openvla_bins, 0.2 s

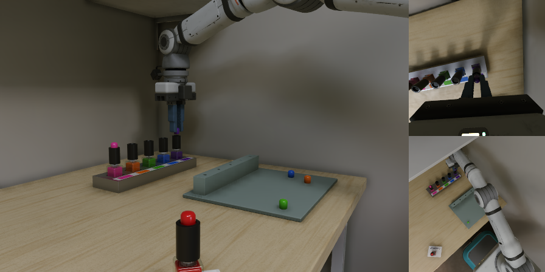R -76 -24 951, 0 99 14, 65 -11 75, 13. Camera 225, 1 -99 -14

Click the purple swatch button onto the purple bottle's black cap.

128 137 129 127 128 129 1
